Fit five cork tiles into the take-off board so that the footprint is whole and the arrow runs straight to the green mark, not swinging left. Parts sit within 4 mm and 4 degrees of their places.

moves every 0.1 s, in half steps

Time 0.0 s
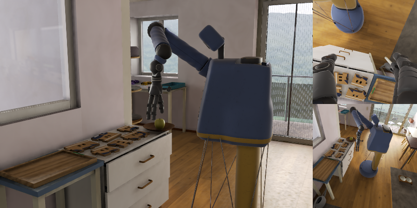C510 R500595689501600500466501406152t500408677i515590678m485590678e500474793

R502498499
B500502500
B500508501
B501515501
B501523502
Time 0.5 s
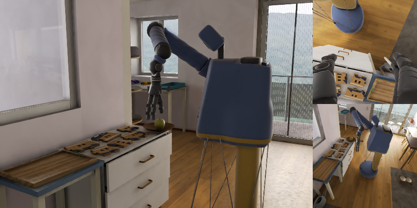C510 R499595685500600500466500406152t500408677i515590678m485590678e499474790

B501531503
B501539504
B502546504
B502552505
B503557505
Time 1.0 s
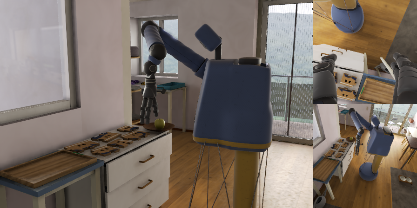C510 R491595662501600500468500405152t500408677i515590678m485590678e490474768

B503562506
B503567506
B502569506
B502572507
B503575507
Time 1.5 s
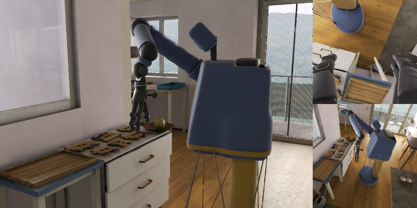C510 R480595627500600500470500405152t500408677i515590678m485590678e477474734

B503576507
B503575507
B503574507
B503573507
B502569506
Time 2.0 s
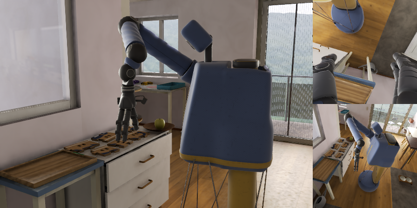C510 R468595587501600500472501404152t500408677i515590678m485590678e463474695

B502566506
B502561506
B502557506
B502552505
B502545504
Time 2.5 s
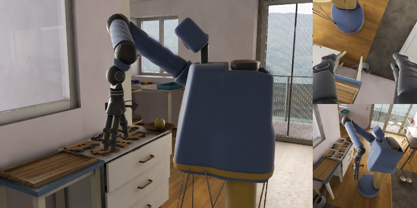C510 R460596556501600501474501403152t500408677i515590678m485590678e452474662

B502537503
B501530503
B501523502
B501515501
hold
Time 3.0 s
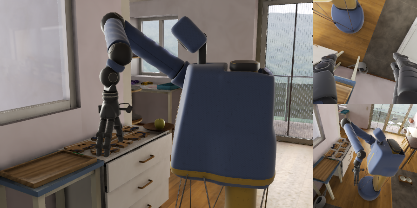C510 R457596544501600501475501403152t500408677i515590678m485590678e448474648

hold
hold
hold
hold
R501498497
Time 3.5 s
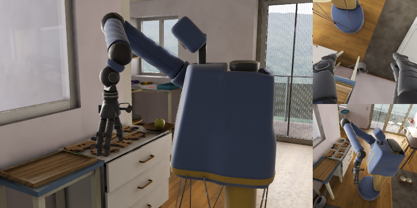C510 R457595544501600500475500403152t500408677i515590678m485590678e447474647

R502490499e499494503
R502476499e499480503
R502462499e499466503
R502450499e500458504
R502446499e501454504
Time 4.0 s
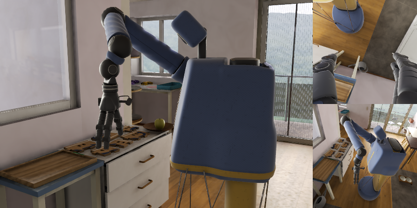C510 R457587544500600500475500403152t500408677i515590678m485590678e448467648

R502448499e501454504
R502456499e499460503
R502458499e496462501
R504458499e496462501
R504456499e498458501
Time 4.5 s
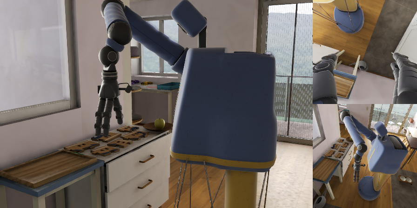C510 R457575544501600500475500403152t500408677i515590678m485590678e448456648

R502458499e498460501
R502470499e494466500
R502486499
hold
hold
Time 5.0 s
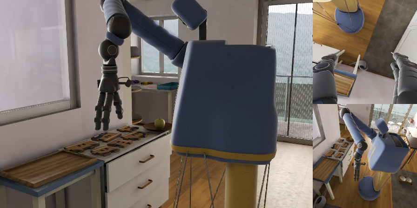C510 R457571544501600500475501403152t500408677i515590678m485590678e447449647

hold
hold
R495502508500494500500t500504500i500496500m500496500
R485508523500488500500t500512500i500488500m500488500
R473516548500480500500t500508501i500498500m500498500
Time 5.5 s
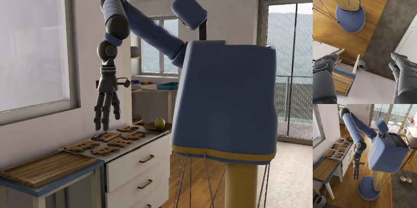C510 R454572548501600500481501402143t500416677i515582679m485582679e447449649

R467524572500470500500t500510503i500493502m500493502
R465532596500462500500t500501499i500497499m500497499
R463536614501456502500i500497499m500497499e501504600
R462540627501452502500t500499498i500499499m500499499e505504611
R463540631501452502500t500504501i500497501m500497501e509508616
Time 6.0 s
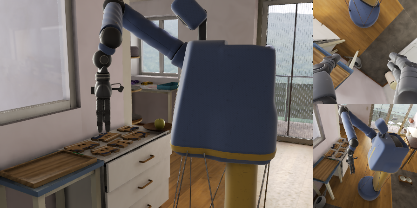C510 R444582575500600500518500402137t500420677i515579678m485579678e446451672

R465542637500452500500t500515503i500487502m500487502e514514619
R467540636503452501500t500503500i500497500m500497500
R471540641503450501500t500508501i500494501m500494501
R475540639503452501500t500492498i500507499m500507499e529522619
R476542643503452501500i500506499m500506499e535524624
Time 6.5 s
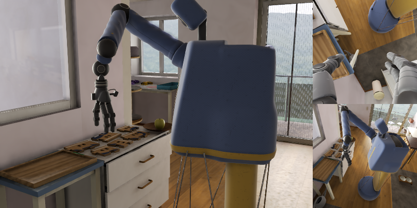C510 R436593612500600500558500419126t500425678i515574679m485574679e452456704

R478540642503452501500t500492498e541524617
R483540643503452501500e547526615
R484540642503452501500e553528615
R488540641503452501500e558530611
R489540643503450501500e563532607
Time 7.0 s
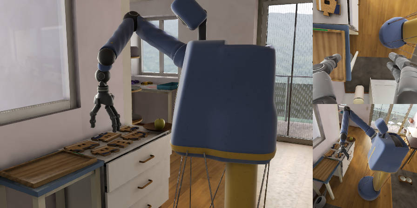C510 R432605650500600499587499451135t500420677i515578679m485578679e465463735

R491540644503450501500e568534603
R494540641503452501500e570536596
R497540636503452501500e571536587
R497540636503452503500e573536582
R498540633503452503500e570538574
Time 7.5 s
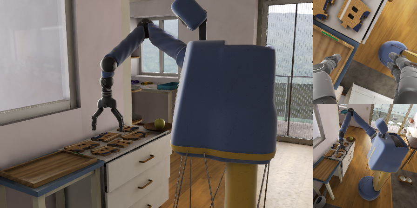C510 R431616686500600499600500493135t500420677i515578679m485578679e484472760

R501540630503452501500e567538567
R502540632503450501500e570534562
R502538627503452501500
R502538621503452501500
R503538616503452501500e561566556
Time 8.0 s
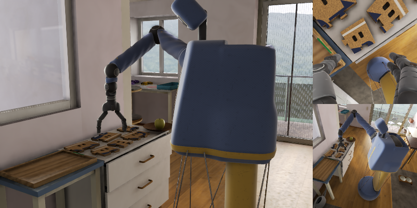C510 R432627720500600499593500537135t500420677i515578679m485578679e502481776

R504538614503454501500e573602569
R506540615503452501500e580628573
R508542614503452501500e579630563
R507542612503452501500e567598543
R508544608503452501500e556580530
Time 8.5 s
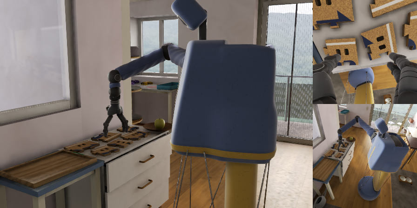C510 R433639750501600499569501573135t500420677i515578679m485578679e521508791

R507544600503454501500e544556520
R509540586503458503500e533540513
R507536572503464503500e522532509
R507524548503472501500e522530509
R510518526503482501500e517530506
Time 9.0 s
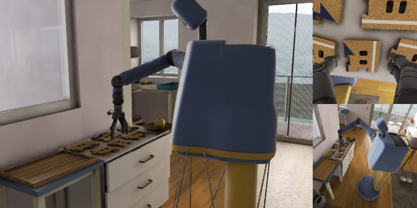C510 R436649769500600499542501591135t500420677i515578679m485578679e530518795

R506504511503492501500
R503498501
hold
hold
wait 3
R500494496
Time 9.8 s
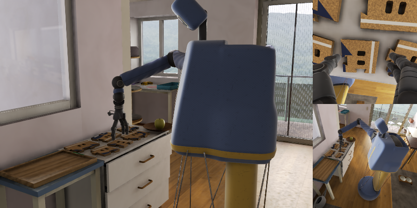C510 R436650770500600500540500592135t500420677i515578679m485578679e532520795

R500492494
hold
hold
R503496497
R504494488
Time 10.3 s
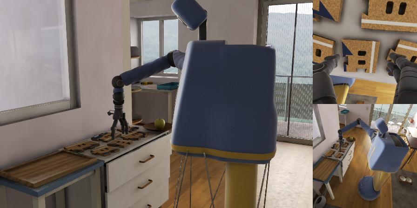C510 R436649769500600500540500592135t500420677i515578679m485578679e532520795

R506496476
R506508470499500498500
R505520473
R504516482
R504506492
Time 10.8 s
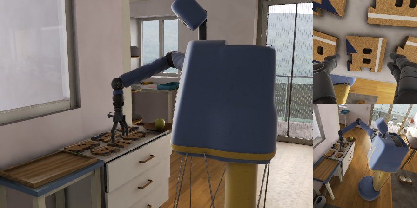C510 R437652764501600500540500592135t500420677i515578679m485578679e529521795

hold
hold
hold
hold
R501502497
R502506499
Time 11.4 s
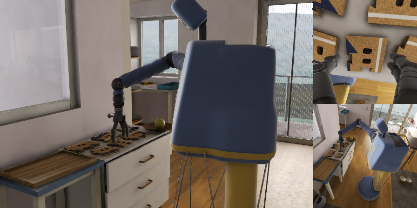C510 R437653764501600500540500592135t500420677i515578679m485578679e529521795

R503508501502498499500
R503508501
R502508499
R502508499
R502508499
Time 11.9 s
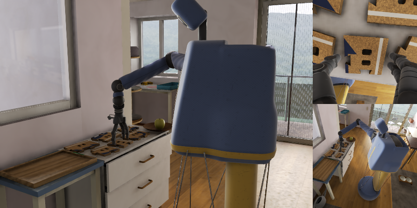C510 R437656764501600500539499592135t500420677i515578679m485578679e528522795

R502508499
R501508497
R501508497
R501508497
R501508497e498514501
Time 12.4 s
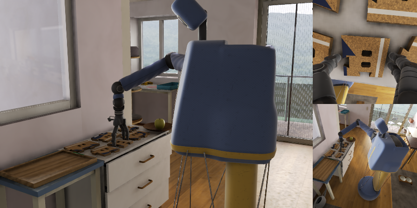C510 R437659764501600500539499592135t500420677i515578679m485578679e528523795

R501508497e503524501
R503508497e503524501
R501508497
R499506498
R501510497
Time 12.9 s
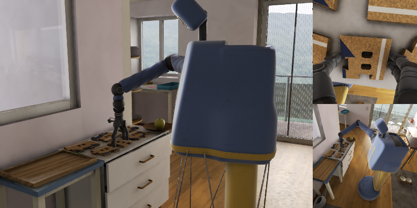C510 R437661764501600501539499592136t500420677i515579678m485579678e528527795

R501496497
hold
hold
hold
hold
hold
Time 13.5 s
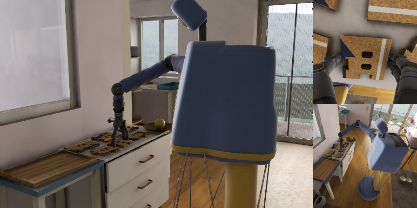C510 R437661764501600500539499592136t500420676i515579678m485579678e528527795

R501494497
R501492497
R501492497
hold
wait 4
R504496499
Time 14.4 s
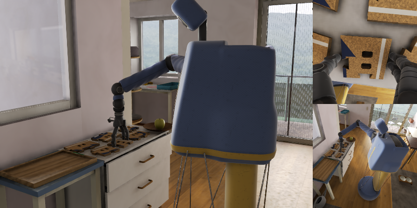C510 R437660764501600500539499592136t500420676i515579678m485579678e528527795

hold
hold
hold
Rt500507500i500496500m500496500
R502498499
Ri500496500m500496500
